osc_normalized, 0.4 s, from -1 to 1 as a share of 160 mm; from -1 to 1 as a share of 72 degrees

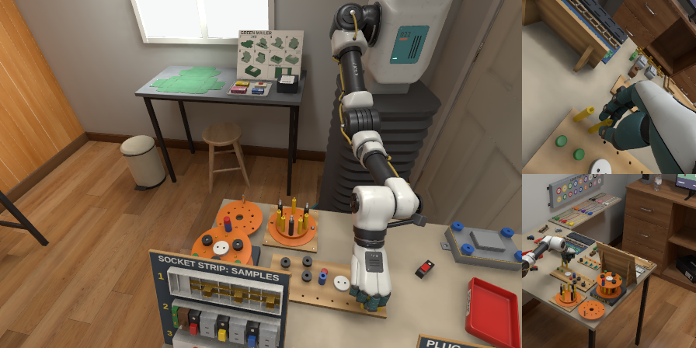R 686 -192 70, 0 -1 -100, 100 0 0, 4, tips 15 39 124, 24 59 125, 6 57 125, -10 40 64, -21 39 58. Base. Camera 978 -398 685, -76 -6 -65, -5 100 -4

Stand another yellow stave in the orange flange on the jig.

[-0.003, 0.002, 0.063, 0.000, 0.000, 0.000, 1.00, 0.000, 0.000, 0.000, 0.000, 0.000, 0.000, 0.001, -0.007, 0.002, 0.001, -0.001, -0.028, -0.003, 0.007, -0.015, 0.000, 0.000, 0.000]
